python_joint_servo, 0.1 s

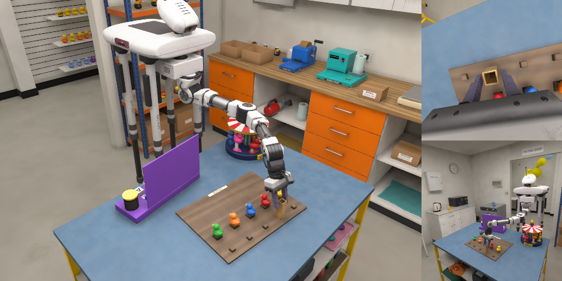R joints -12 87 85 50 -76 -78 -33, 969 -159 934, 29 -3 -96, -9 -100 0, 42. Torso joints 671. Base. Camera 1500 -1070 1846, -61 60 -52, 70 72 0
arm.servo_j([-0.211, 1.526, 1.485, 0.877, -1.322, -1.363, -0.584])
arm.gripper.move(0.042)
torso.move(0.671)
base.move(0.000, 0.000, 0.000)

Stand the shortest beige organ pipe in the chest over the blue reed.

arm.servo_j([-0.206, 1.522, 1.487, 0.868, -1.321, -1.355, -0.580])
arm.gripper.move(0.019)
